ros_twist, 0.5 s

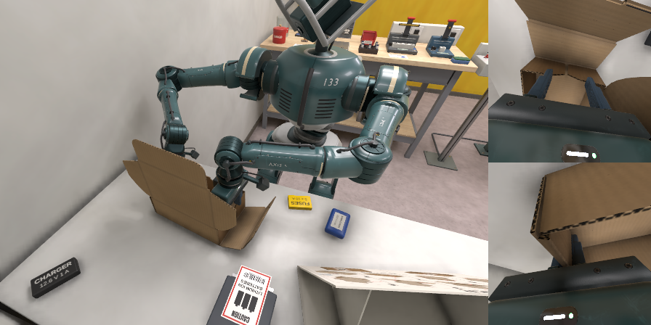R 466 -327 28, 42 -2 -91, 5 100 0, 9. L 470 -86 85, 1 -2 -100, 100 -5 1, 63. Base. Camera 823 128 628, -67 -33 -66, -44 90 0

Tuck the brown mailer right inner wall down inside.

right_twist: {linear: {x: 0.000, y: 0.000, z: -0.035}, angular: {x: -0.01, y: -0.01, z: 0.01}}
right_gripper: {position: 0.008}
left_twist: {linear: {x: 0.000, y: 0.000, z: 0.000}, angular: {x: 0.00, y: 0.00, z: 0.00}}
left_gripper: {position: 0.063}
cmd_vel: {linear: {x: 0.000, y: 0.000}, angular: {z: 0.000}}
